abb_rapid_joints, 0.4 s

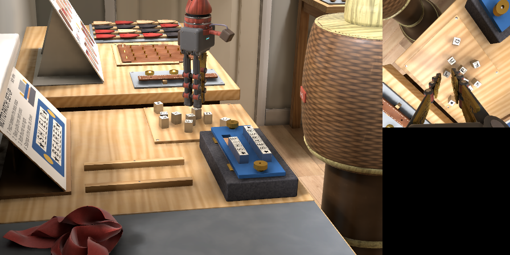R joints -7 16 44 102 0 18 36, 476 51 57, 0 0 -100, 49 87 0, 28. Torso joints 261. Camera 527 1555 555, -2 -93 -36, -100 2 1
MoveAbsJ [-6.5,16.1,43.7,101.8,-0.3,18.4,36.1], vmax, fine, tool0;
g_MoveTo 28.5;
Set_torso [260.8];

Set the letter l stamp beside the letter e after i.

MoveAbsJ [-6.6,16.0,43.7,101.9,-0.6,18.5,-10.7], vmax, fine, tool0;
